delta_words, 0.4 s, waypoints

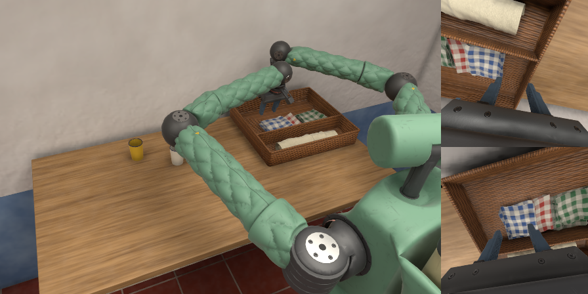R 278 849 1441, 1 100 -4, 92 0 38, 54. L 232 845 1304, -11 97 22, -91 -1 -42, 52. Base. Camera 1019, 2 63 78, 100 -4 0

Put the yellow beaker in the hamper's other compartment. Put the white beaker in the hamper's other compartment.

R left 39 near 23 ccw 1 open 4 L left 73 near 34 ccw 1 open 7 B500500500
